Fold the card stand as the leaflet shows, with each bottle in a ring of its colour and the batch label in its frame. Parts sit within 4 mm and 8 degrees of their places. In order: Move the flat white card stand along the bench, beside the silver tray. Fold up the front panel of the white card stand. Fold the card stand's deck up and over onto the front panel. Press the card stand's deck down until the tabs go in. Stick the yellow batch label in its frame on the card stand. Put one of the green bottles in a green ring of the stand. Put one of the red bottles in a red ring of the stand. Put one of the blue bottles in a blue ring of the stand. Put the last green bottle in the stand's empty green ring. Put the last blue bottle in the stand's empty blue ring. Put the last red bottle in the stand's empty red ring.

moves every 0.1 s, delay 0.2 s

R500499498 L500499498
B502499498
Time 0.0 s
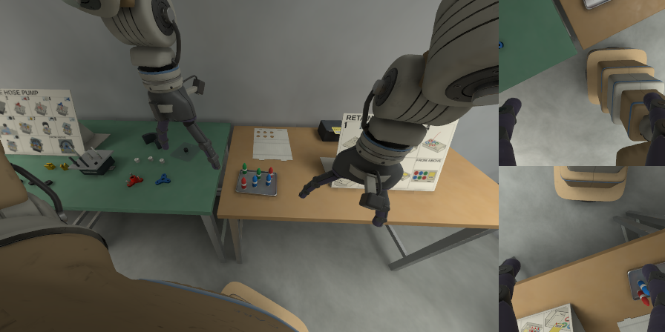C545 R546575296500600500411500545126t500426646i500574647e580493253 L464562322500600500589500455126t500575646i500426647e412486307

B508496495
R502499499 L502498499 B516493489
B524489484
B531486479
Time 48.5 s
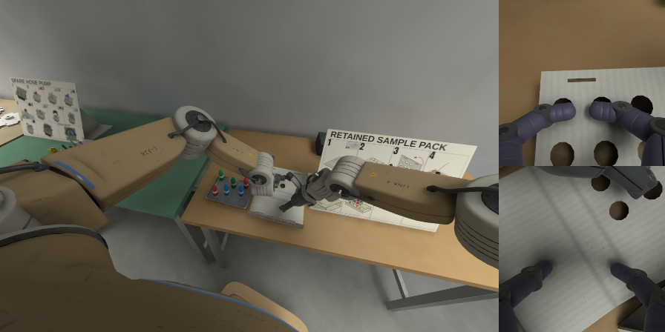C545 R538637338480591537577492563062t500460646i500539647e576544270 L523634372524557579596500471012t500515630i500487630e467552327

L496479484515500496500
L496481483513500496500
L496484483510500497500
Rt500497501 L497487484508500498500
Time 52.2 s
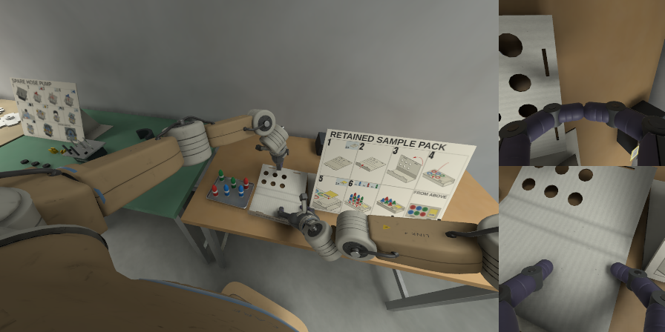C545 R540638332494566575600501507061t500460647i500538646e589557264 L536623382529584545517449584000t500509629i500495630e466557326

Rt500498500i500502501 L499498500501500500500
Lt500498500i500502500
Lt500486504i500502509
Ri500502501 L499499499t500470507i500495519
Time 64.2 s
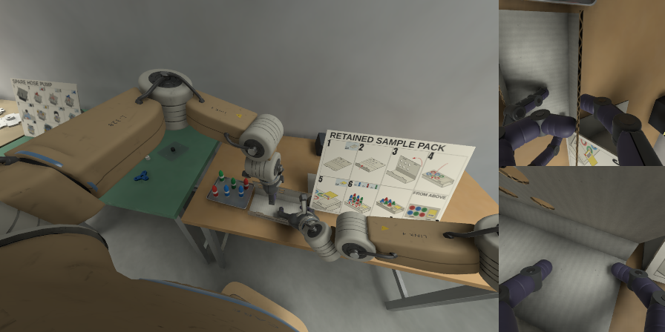C545 R540639332495566575600500507062t500460646i500539646e589557264 L523617340527588538518456588000t500503648i500487609e459535332

L499498496489502503500t500484491
Rt500500501 L498498495489502503500t500483491i500506497
Lt500482490
L501499503
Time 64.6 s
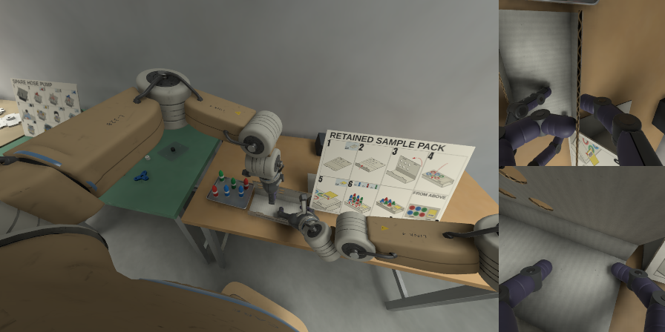C545 R540639332495566575600500507062t500460646i500539647e589557264 L523617340526591531520463591000t500504648i500487609e457534332

L504498513497501501500t500481489i500507497
L506499521t500481489i500507497
L506501523499500501500
L505500520500500500500
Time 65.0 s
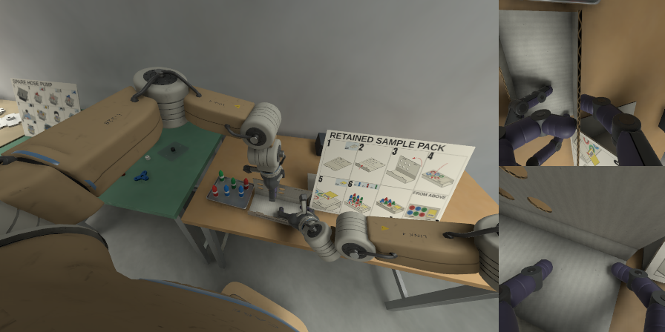C545 R540639332495566575600500507062t500460646i500539647e589557265 L524616343525593528521466592000t500501646i500488607e457534332

L503497514
L501492507i500503500
L500486501t500489494i500503500
L498486494496501501500t500491494
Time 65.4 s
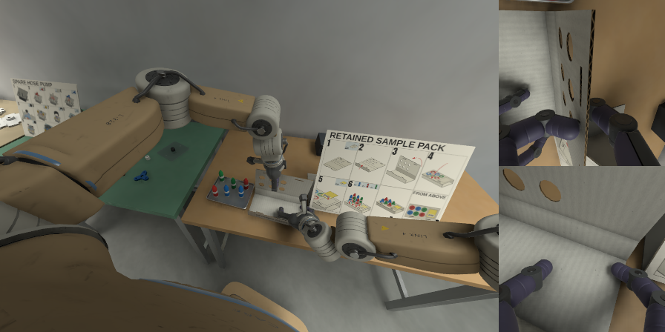C545 R540639332495566575600500507062t500460646i500539647e589557264 L526616350525592529521466592000t500496644i500491606e458534332

Ri500499500 L496491487490502503500t500491495i500502499
L495496484487502504500t500491494i500502499
L495499483487502504500t500491494
L496502485490502503500
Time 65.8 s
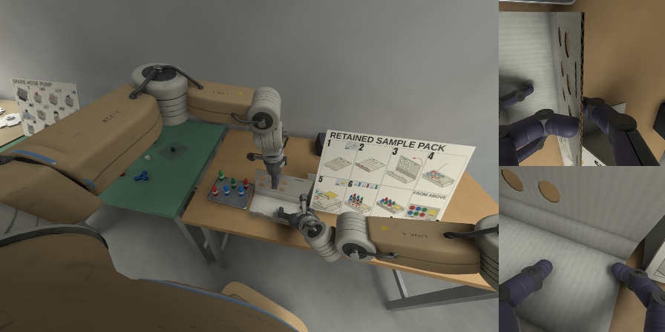C545 R540639332495566575600500507062t500460646i500539647e589557264 L525613348523595521523474594000t500498646i500489609e458532332

L496505486
L497507488497501501500i500505497
L496510488497500501500t500484491
L497510491497500501500
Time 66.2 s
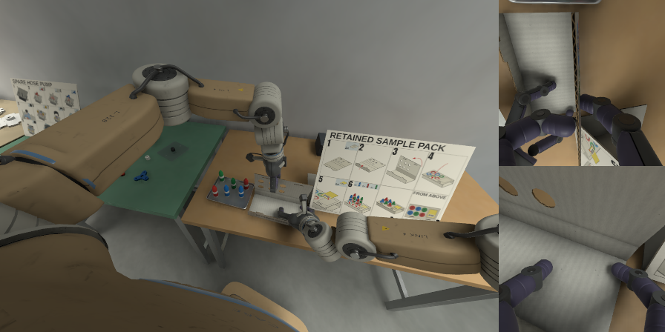C545 R540639332494566575600500508062t500460646i500539646e589557264 L524614343521597511525483595000t500504648i500487609e458533332

Li500507498
Li500507499
Lt500482491i500507499
Lt500482491i500507499
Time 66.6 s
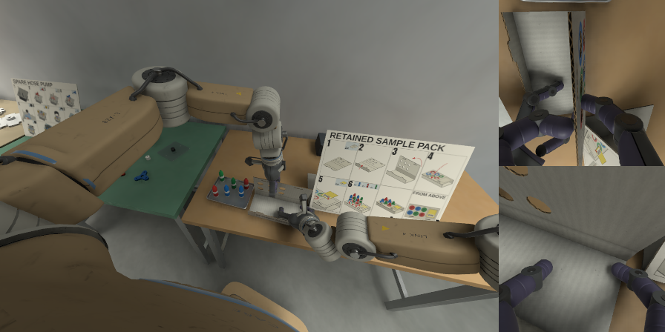C545 R540639332494566575600500508062t500460646i500539646e589557265 L523615341522597510525484595001t500504647i500486607e457534333

Lt500482491i500507499
hold
Li500507499
Rt500501500 Lt500482490
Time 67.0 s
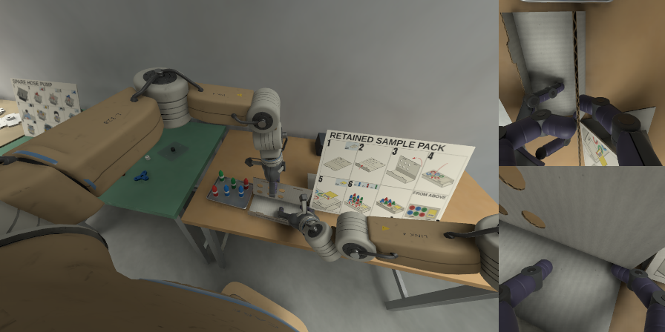C545 R540639332494566575600500508062t500460646i500539646e589557264 L523616341521597510525485595000t500501647i500488608e457534332

L499501498499500501500
Ri500498501 L500496501502500500500
L501492505505499499500t500481489
L503491510507499498500
L504492514506499498500
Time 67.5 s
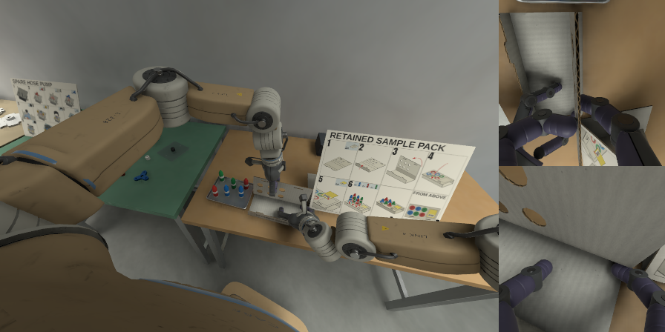C545 R540639332495566575600500507062t500460646i500539646e589557264 L523615342522597513525482595000t500501647i500489609e457533332

L505492517503499499500
L506490519i500505497
L506488519t500486490
L505487516t500487491i500504497
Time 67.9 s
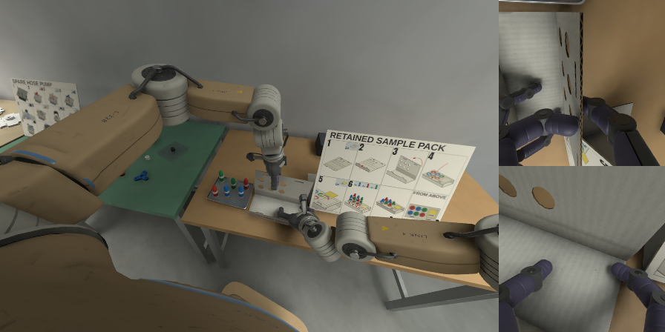C545 R540639332495566575600500507062t500460646i500539647e589557264 L526612349523595520523474594000t500495645i500490609e458532332

L502493509t500495495i500503498
Lt500501500
Lt500502500i500498500
L500499500t500505503i500496501
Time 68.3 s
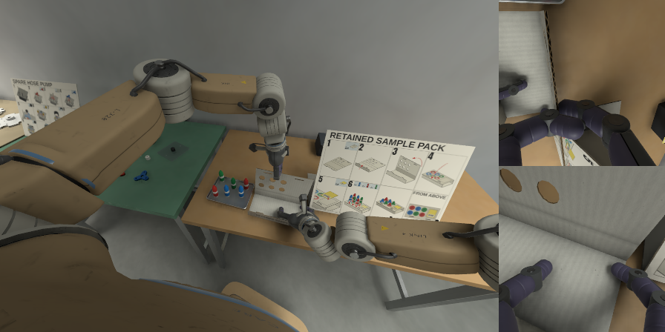C545 R540639332495566575600500507062t500460646i500539647e589557264 L527609354523595520523475594000t500485637i500495606e460530331

Lt500509506i500495502
Lt500512508i500496502
Lt500510506
Ri500498500
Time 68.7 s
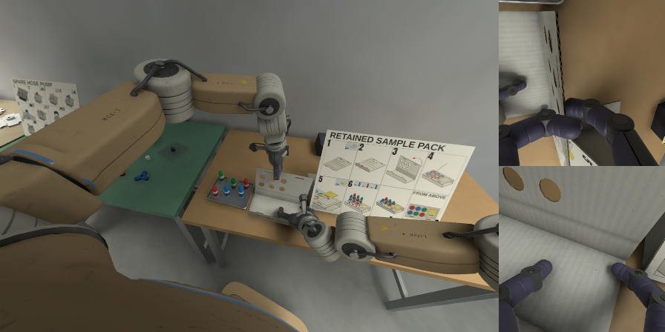C545 R540639332495566575600500507062t500460646i500539647e589557264 L527609354523595520523475594000t500494643i500490607e460530331

hold
Lt500501501
hold
hold
hold
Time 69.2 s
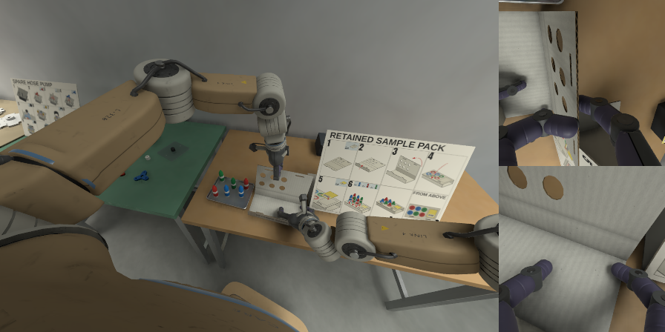C545 R540639332495566575600500507062t500460646i500539646e589557264 L527609354523595520523475594000t500500646i500489608e460530331

hold
Rt500502501
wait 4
Ri500497501 L497498494494501502500
Rt500501500 L496497488487503504500
L496496485484503505500
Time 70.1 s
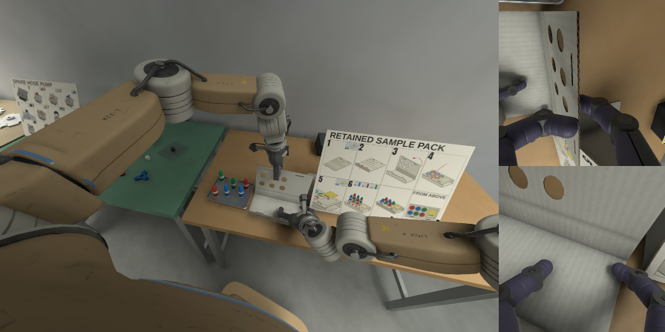C545 R540639332494566575600500508062t500461646i500540647e589557264 L527609354523595520523475594000t500500646i500489608e460530331

L496496485484503505500e518493492
Ri500497500 L495498484484503505500e519491491
L495500484485503504500e520494489
Rt500502500 L496503487488502503500e518501490
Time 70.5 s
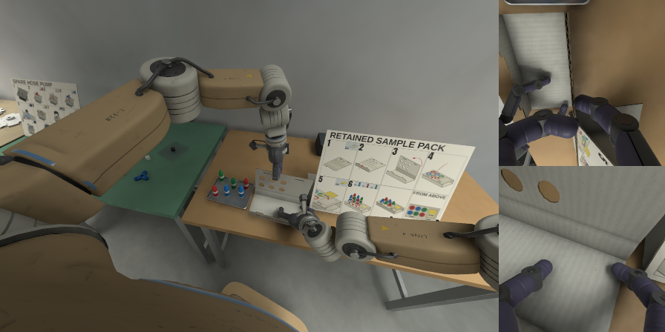C545 R540639332495566575600500507062t500460646i500539647e589557264 L525608348517599497528499596000t500500647i500489608e466527328

L497506492492501502500e515506493
L498509496495501501500e511507495
L499510499499500500500
L499508500504499499500
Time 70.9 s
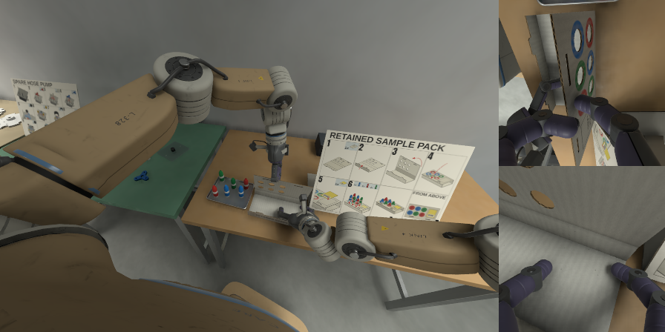C545 R540639332495566575600500507062t500460646i500539647e589557264 L524610344513598482530514594000t500500647i500489608e471528326

L500504500509498498500t500500499
L499505498512498497500
L499506497513498496500
L499504498509498497500
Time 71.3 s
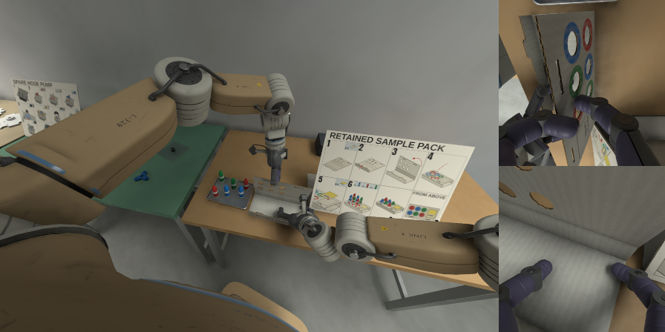C545 R540639332495566575600500507062t500460646i500539646e589557265 L524614344514598488529507595000t500500646i500489607e466529329

L500502499i500500502
hold
hold
Li500500503
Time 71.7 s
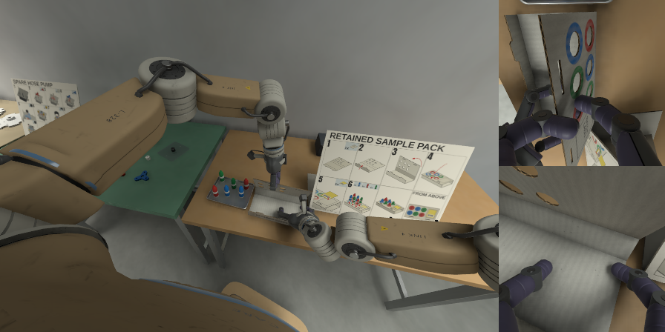C545 R540639332495566575600500507062t500460646i500539646e589557265 L524615344518598498527497596000t500500646i500489607e462530330

L500501499
Rt500503501 L499504498504499499500
L499508496509498498500
L499511494511498497500
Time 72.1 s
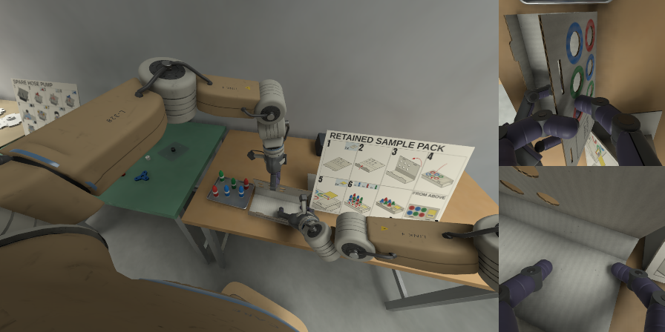C545 R540639332495566575600500507062t500460646i500539646e589557265 L524615344518598499527496596000t500500646i500489608e461530331

L499512494511498497500t500500501
Rt500502500 L499511495511498497500i500500502
L499509495510498497500t500499500i500500502
Ri500496501 L500501499501500499500t500499500
